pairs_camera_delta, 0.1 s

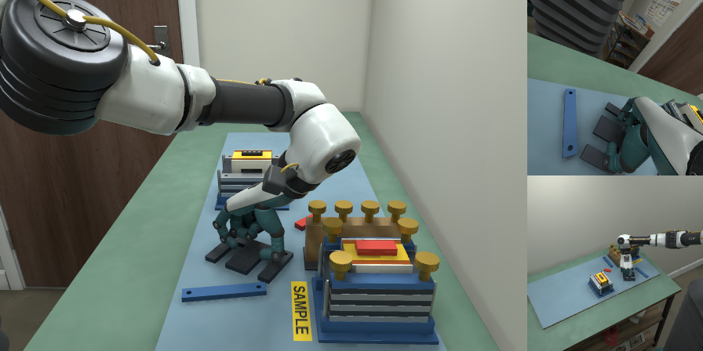R -22 122 648, -3 94 34, -86 -20 47, 26, tips 16 19 106, 16 75 108, 6 43 74, -10 40 66, -21 39 59. Base. Camera 398, -1 -91 -41

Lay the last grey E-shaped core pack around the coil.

position x=+0 y=+11 z=+6 grip=+1 thumb thumb_x=+0 thumb_y=+0 thumb_z=+0 index index_x=+0 index_y=+0 index_z=+0 middle middle_x=+0 middle_y=+0 middle_z=+0 ring ring_x=+0 ring_y=-1 ring_z=-1 little little_x=+0 little_y=+0 little_z=+0
